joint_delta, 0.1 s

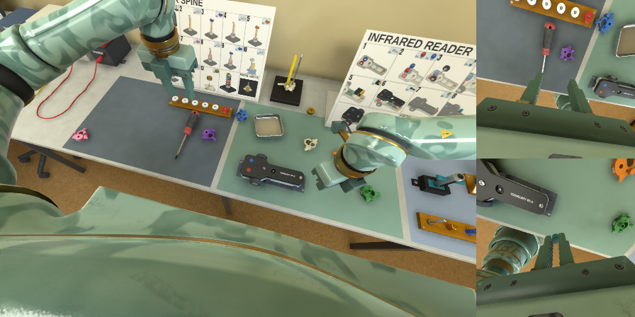R joints 101 41 -119 132 -128 82 -143, 326 -161 911, -1 -1 -100, 54 -84 1, 12. L joints 72 52 -60 113 128 -132 -76, 443 255 1009, 1 0 -100, -1 -100 0, 46. Torso joints 346. Base. Camera 124 16 1361, 43 11 -90, 25 -97 0

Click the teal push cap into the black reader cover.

R488385546425542508501489 L499501501499500501498500 B500500500
